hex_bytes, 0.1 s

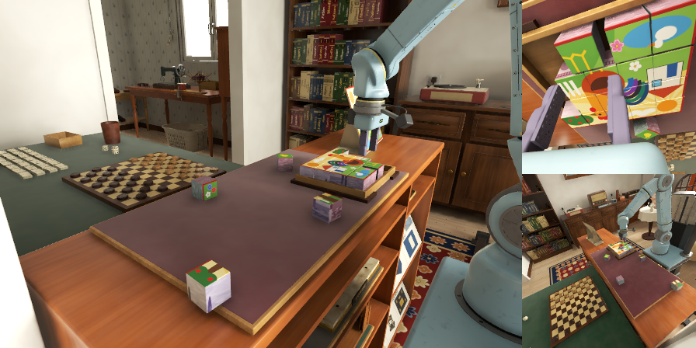R 247 211 745, -1 100 0, -66 0 -75, 48. Base. Camera 309, 0 34 94, 100 0 0

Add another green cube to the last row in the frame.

6EE86A7CD8057FD90A528800800800
